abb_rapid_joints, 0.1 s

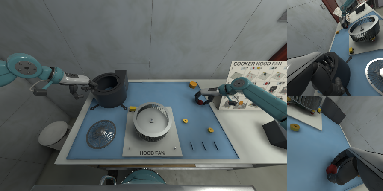R joints 54 56 -50 70 98 -59 -55, 547 -382 823, 0 0 -100, 62 78 0, 23, tips 15 27 124, 23 66 125, 7 64 125. L joints 103 73 -96 113 99 -52 -15, 473 274 976, 0 1 -100, -63 78 1, 21, tips 17 -22 106, 17 -72 108, 6 -43 74. Torso joints 280. Base. Head 0 49. Camera 157 0 1332, 66 0 -75, 0 -100 0
T_ROB_R: MoveAbsJ [54.3,56.5,-50.3,70.4,97.9,-58.6,-54.8], vmax, fine, tool0;
T_ROB_R: g_MoveTo 23.3;
T_ROB_R: Set_thumb [15.5,27.0,124.1];
T_ROB_R: Set_index [23.4,66.4,125.4];
T_ROB_R: Set_middle [6.5,64.3,125.2];
T_ROB_L: MoveAbsJ [102.5,72.9,-96.0,112.9,98.8,-51.7,-14.5], vmax, fine, tool0;
T_ROB_L: g_MoveTo 20.6;
T_ROB_L: Set_thumb [17.1,-21.9,106.2];
T_ROB_L: Set_index [16.9,-71.5,108.0];
T_ROB_L: Set_middle [6.5,-43.4,74.5];
Set_torso [280.0];
Set_base [0.0,0.0,0.0];
Set_head [0.0,48.7];

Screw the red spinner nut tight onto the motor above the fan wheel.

T_ROB_R: MoveAbsJ [54.6,56.7,-50.2,70.9,97.9,-59.1,-54.5], vmax, fine, tool0;
T_ROB_R: g_MoveTo 8.6;
T_ROB_R: Set_thumb [16.5,38.0,121.1];
T_ROB_R: Set_index [22.6,60.0,123.5];
T_ROB_R: Set_middle [6.4,57.5,122.3];
T_ROB_L: g_MoveTo 20.5;
T_ROB_L: Set_thumb [17.3,-21.4,106.9];
T_ROB_L: Set_index [17.0,-71.6,108.1];
T_ROB_L: Set_middle [6.5,-43.4,74.6];
Set_base [0.0,0.1,0.0];
Set_head [-0.2,48.8];
